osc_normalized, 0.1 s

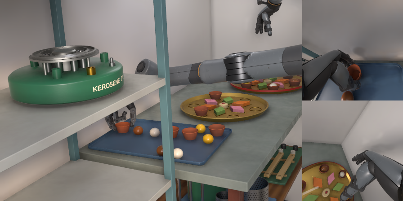R 657 -489 248, -1 1 -100, 77 -64 -2, 96, tips 17 -13 122, 29 106 123, 6 107 125, -18 107 121. L 799 374 32, 0 0 -100, -63 -77 0, 48, tips 17 -14 124, 26 -79 125, 6 -78 124, -13 -41 66. Base. Camera -270 1459 568, 62 -73 -29, -77 -63 -7

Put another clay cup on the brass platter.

[0.000, 0.000, 0.000, 0.000, 0.000, 0.000, -1.00, 0.000, 0.000, 0.000, 0.000, 0.000, 0.000, 0.000, 0.000, 0.000, 0.000, 0.000, 0.000, -0.004, -0.007, 0.033, 0.000, 0.000, 0.000, 0.32, 0.000, 0.000, 0.000, 0.000, 0.000, 0.000, 0.000, 0.009, 0.003, 0.000, 0.000, -0.008, 0.000, 0.000, 0.000]
